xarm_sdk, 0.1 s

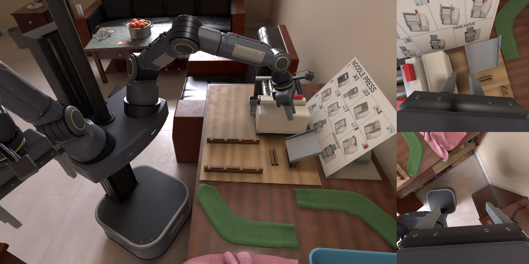R 363 -406 394, 0 0 -100, 0 -100 0, 110. L 661 319 164, 38 4 -93, 11 -99 0, 30. Base. Camera 766 -461 786, -41 59 -69, 85 52 -6
right.set_servo_cartesian([363.4, -406.1, 393.5, -180.0, 0.1, 0.0])
right.set_gripper_position(850)
left.set_servo_cartesian([661.3, 318.7, 164.2, 179.8, -22.2, 6.2])
left.set_gripper_position(236)
base.move(0.0, 0.0, 0.0)

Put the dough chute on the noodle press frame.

right.set_servo_cartesian([363.4, -406.1, 393.6, -179.9, 0.1, 0.0])
left.set_servo_cartesian([678.0, 299.1, 136.1, 180.1, -27.7, 21.1])
